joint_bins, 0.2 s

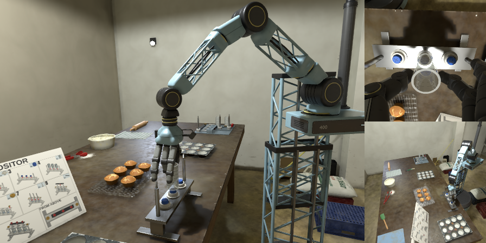R joints 80 47 5 88 -5 45 -47, 234 -732 199, 0 0 -100, 90 -43 0, 43, tips 0 -33 175, 30 95 176, 0 33 177, -30 94 176. Torso joints 721. Base. Camera 1126 -761 566, -98 8 -20, 9 100 -3

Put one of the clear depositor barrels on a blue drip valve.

129 130 128 130 128 124 127 48 128 128 128 128 128 128 128 128 128 128 128 128 128 128 128 128
